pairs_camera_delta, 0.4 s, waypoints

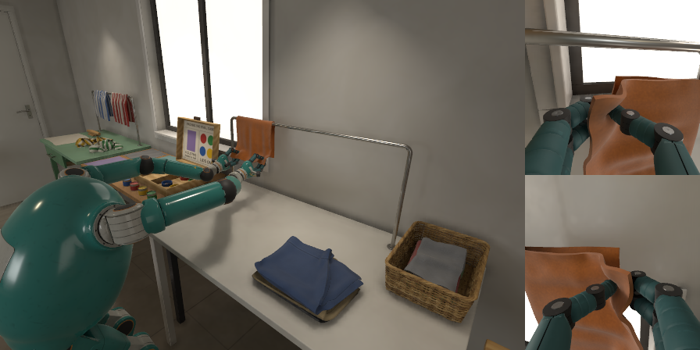R -2 -83 1463, 63 -51 59, 16 83 53, 0, tips 0 -3 141, 12 8 144, -12 8 145. L -137 -122 1576, 62 -51 60, -15 -82 -55, 0, tips 0 4 141, 12 -7 144, -12 -7 144. Base. Camera 695, 0 -93 -36

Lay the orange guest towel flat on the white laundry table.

R: position x=-62 y=-72 z=-114 rotation rx=-12.5 ry=-3.5 rz=+10.1 thumb thumb_x=+0 thumb_y=+21 thumb_z=-13 index index_x=+0 index_y=-20 index_z=-10 middle middle_x=+0 middle_y=-20 middle_z=-10 | L: position x=-69 y=-74 z=-106 rotation rx=-13.4 ry=-3.9 rz=+9.1 thumb thumb_x=+0 thumb_y=-21 thumb_z=-13 index index_x=+0 index_y=+19 index_z=-9 middle middle_x=+0 middle_y=+19 middle_z=-10 | base forward=+0 left=+0 turn_left=+0.0
